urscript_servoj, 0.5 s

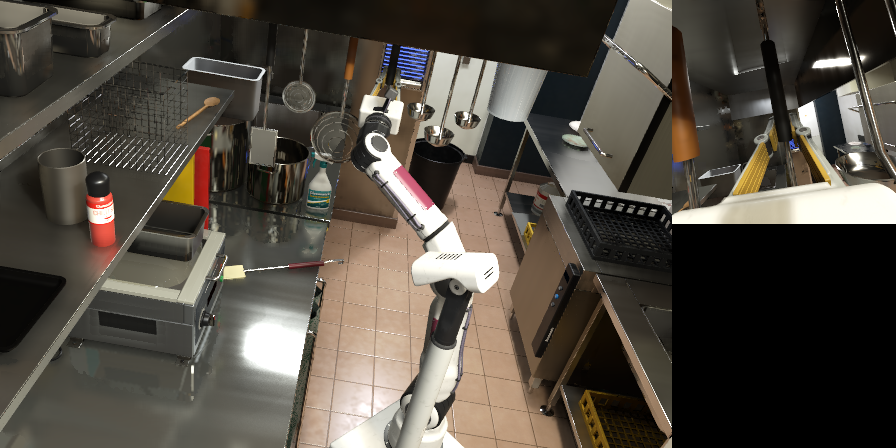R joints -17 -1 60 81 -61 65, 469 -110 900, 59 -72 37, -78 -63 1, 19. Camera -481 951 1342, 59 -60 -54, -63 -76 14
servoj([-0.3015, -0.0180, 1.0457, 1.4119, -1.0568, 1.1338])
rq_move(221)

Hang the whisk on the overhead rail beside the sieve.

servoj([-0.2964, 0.0434, 0.8575, 1.4817, -1.0309, 0.9941])
rq_move(255)
